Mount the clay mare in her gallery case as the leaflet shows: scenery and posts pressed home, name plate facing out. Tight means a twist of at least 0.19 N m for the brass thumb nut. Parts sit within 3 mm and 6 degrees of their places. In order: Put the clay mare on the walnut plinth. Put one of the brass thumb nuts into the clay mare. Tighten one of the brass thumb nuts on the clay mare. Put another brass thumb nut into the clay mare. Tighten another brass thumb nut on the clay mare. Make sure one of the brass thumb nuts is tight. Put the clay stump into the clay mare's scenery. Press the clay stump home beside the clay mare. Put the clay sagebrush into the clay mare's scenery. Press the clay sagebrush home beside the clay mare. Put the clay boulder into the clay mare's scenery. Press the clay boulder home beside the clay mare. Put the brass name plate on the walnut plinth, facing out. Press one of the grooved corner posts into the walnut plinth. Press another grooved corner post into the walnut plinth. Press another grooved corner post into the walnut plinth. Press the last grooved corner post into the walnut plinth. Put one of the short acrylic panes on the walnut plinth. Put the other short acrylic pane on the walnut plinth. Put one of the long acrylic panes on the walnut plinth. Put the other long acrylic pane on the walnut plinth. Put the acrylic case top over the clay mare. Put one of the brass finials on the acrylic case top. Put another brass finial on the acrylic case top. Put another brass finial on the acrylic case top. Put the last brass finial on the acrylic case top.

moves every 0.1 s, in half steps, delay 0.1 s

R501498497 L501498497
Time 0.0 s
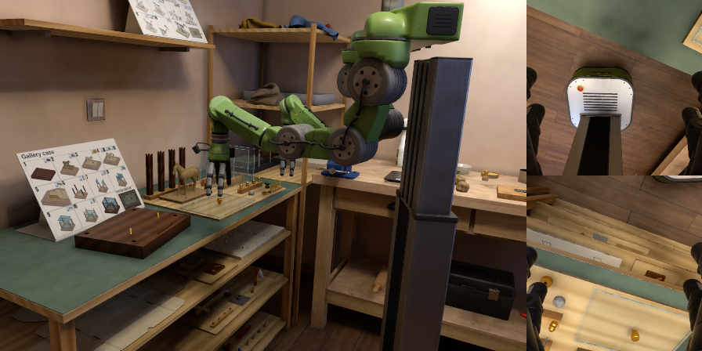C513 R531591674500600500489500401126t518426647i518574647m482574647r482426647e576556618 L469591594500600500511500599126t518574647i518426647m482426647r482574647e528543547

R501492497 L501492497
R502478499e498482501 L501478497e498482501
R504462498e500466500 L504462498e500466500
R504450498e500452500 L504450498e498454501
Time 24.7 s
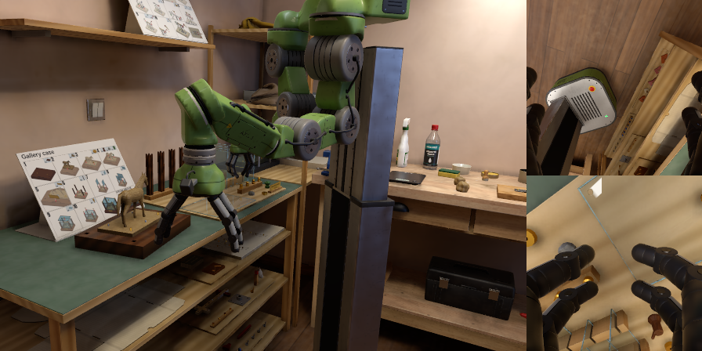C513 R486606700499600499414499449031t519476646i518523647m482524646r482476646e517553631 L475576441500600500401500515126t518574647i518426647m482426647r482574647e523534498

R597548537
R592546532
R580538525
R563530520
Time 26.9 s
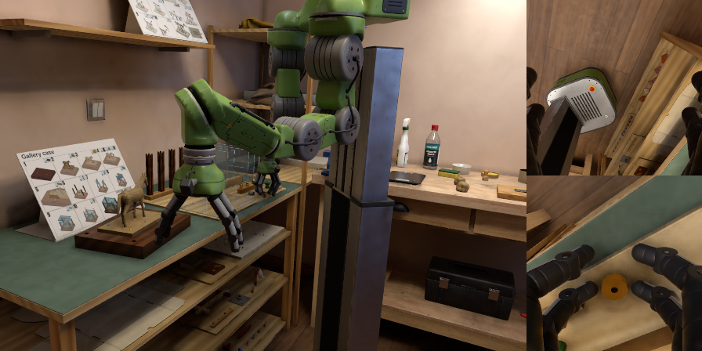C513 R511627709499600500415500448031t519476646i518523647m482524646r482476646e520558633 L475576441500600500401500515126t518574647i518426647m482426647r482574647e523534498

Ri500495500m500496500
Rt500505500i500495500m500496500r500505500
Ri500495500m500496500r500505500
Rt500505500i500495500m500495500r500502500
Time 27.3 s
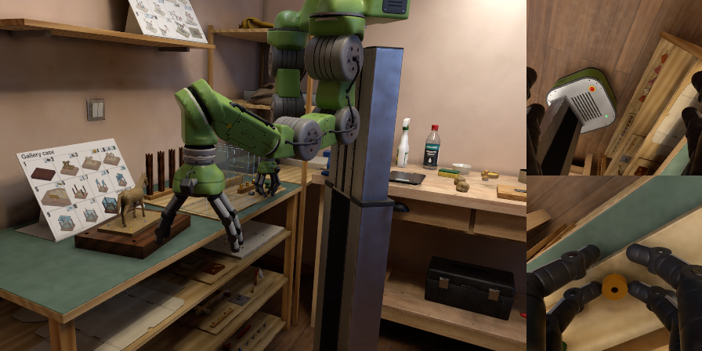C513 R511626710500600500415500448018t519483646i518517647m482519647r482482647e520558633 L475576441500600500401500515126t518574647i518426647m482426647r482574647e523534498

Rt500505500i500495500m500501500r500499500
Ri500495500m500501500
Rt500505501i500494500
Rt500505500i500494500
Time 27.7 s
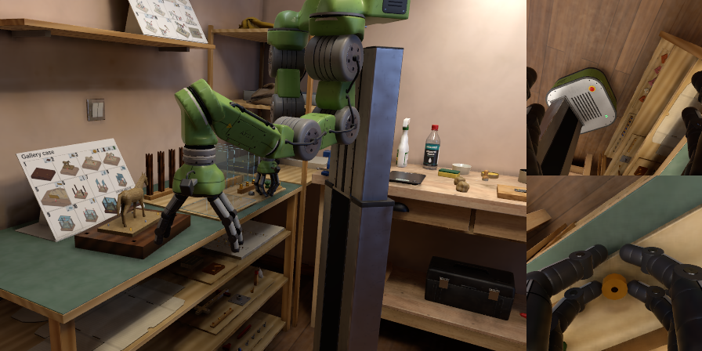C513 R511626709499600500415500448008t519488646i518512647m482519647r482481647e520558633 L475576441500600500401500515126t518574647i518426647m482426647r482574647e523534498

Rt500505500i500494500
Rt500502499i500498499m500497499r500503499
Rt500505498i500493497m500491498r500509498
Rt500508496i500489494m500486495r500514495
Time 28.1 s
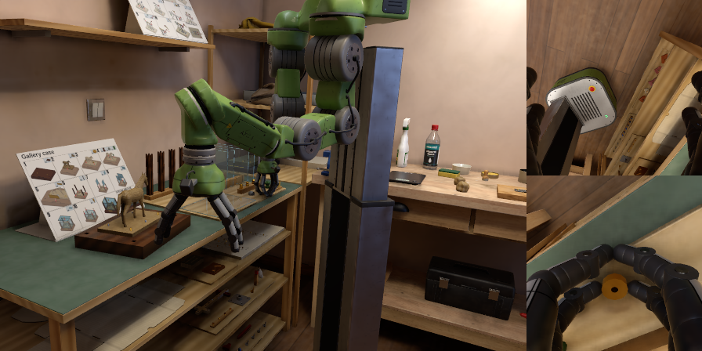C513 R511626709500600500415500448000t519493647i518507647m482519647r482481647e520559633 L475576441500600500401500515126t518574647i518426647m482426647r482574647e523534498

Rt500509496i500487494m500485495r500515495
Rt500503499i500496498m500494498r500506498
hold
Rt500502499
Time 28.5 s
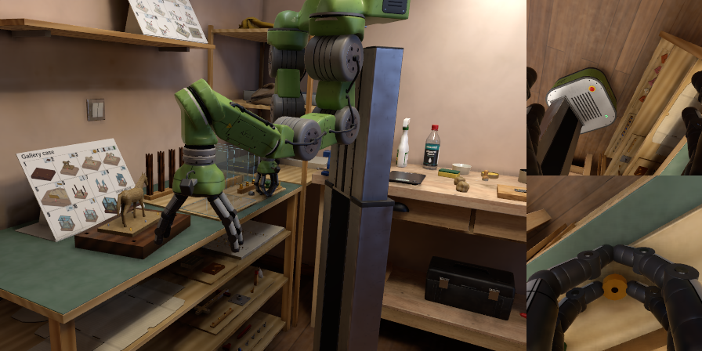C513 R511627709500600500415500448000t519494646i518506646m482518646r482483646e520559633 L475576441500600500401500515126t518574647i518426647m482426647r482574647e523534498

Ri500496498
hold
hold
hold
Rt500502499
hold
Ri500497499
hold
hold
hold
hold
hold
Ri500496498
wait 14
Ri500497499
hold
hold
hold
hold
hold
hold
hold
hold
R500500500
hold
hold
R502500499
hold
hold
hold
hold
Ri500496498
hold
hold
hold
R500498500
R500482500
R497462499
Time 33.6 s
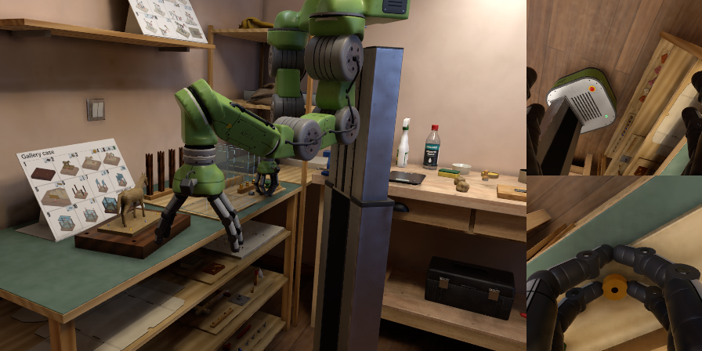C513 R511626709499600500415500448000t519493646i518506646m482518647r482483647e520559633 L475576441500600500401500515126t518574647i518426647m482426647r482574647e523534498

R479444493
R456434484
R431434474500498500500
R417440468
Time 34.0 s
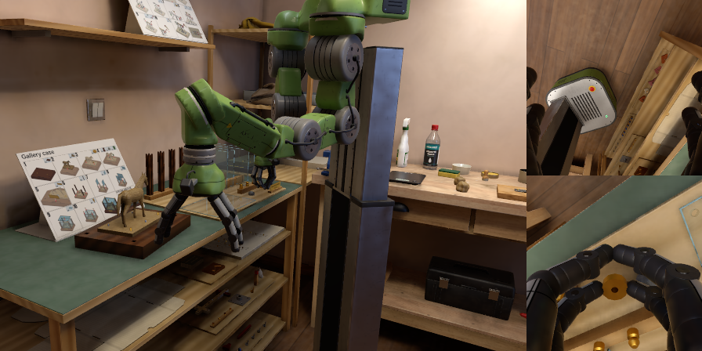C513 R506616708500600501415500448000t519493646i518506646m482518647r482483647e519556632 L475576442500600500401500515126t518574647i518426647m482426647r482574647e523534498

R408450463498496501500
R404456461498496501500
R403460457498496501500
R403462454498494501500
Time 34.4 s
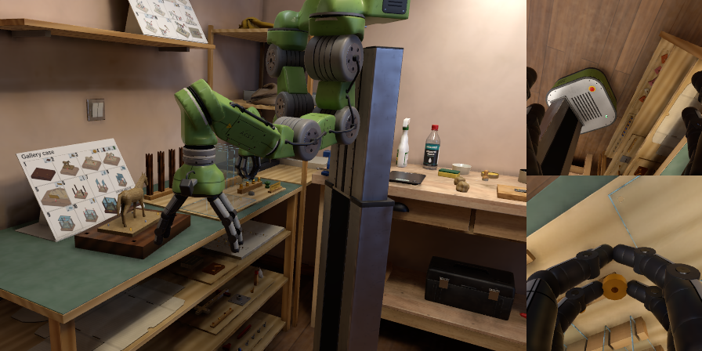C513 R488605700500600501416501446000t519493646i518506646m482518647r482483647e517554629 L475576441500600500401500515126t518574647i518426647m482426647r482574647e523534498

R404464452498494501500
R405466449498494501500
R407468444
R408468441498494501500i500497499
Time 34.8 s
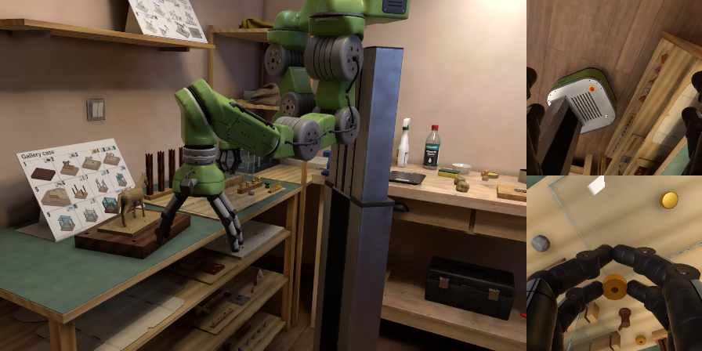C513 R465597688501600501418501442000t519493646i518506646m482518647r482483647e512551630 L475576441500600500401500515126t518574647i518426647m482426647r482574647e523534498

R411468437498494501500
R413470434498494501500
R418470429499494503500
R424470424499494503500
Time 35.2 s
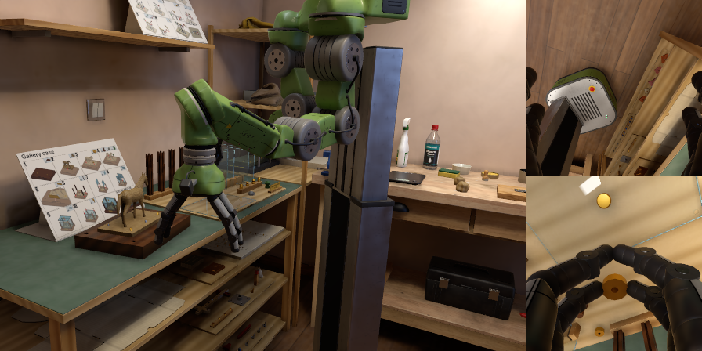C513 R447591674501600501421502439000t519493646i518506646m482518647r482483647e506549631 L475576441500600500401500515126t518574647i518426647m482426647r482574647e523534498

R431468416498494501500e473472491 Le500502500
R439468410498494501500
R448470405499494503500
R455474402499496503500
